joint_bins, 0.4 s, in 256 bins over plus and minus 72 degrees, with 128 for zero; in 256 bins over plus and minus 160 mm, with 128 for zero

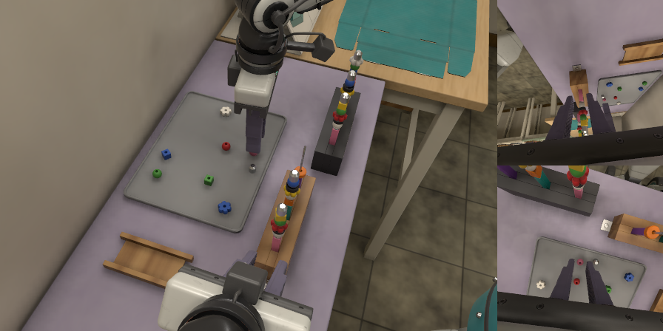R joints 107 59 -116 101 -84 77 -144, 461 -326 49, 0 0 -100, -6 100 0, 25. L joints 108 29 -117 112 -56 27 145, 384 -72 111, -5 -70 -71, 100 -7 -1, 28. Torso joints 305. Base. Camera 355 151 605, 14 -59 -79, -96 -27 3

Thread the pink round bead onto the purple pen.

122 127 127 126 125 122 128 69 128 128 128 128 128 128 128 55 128 128 128 128
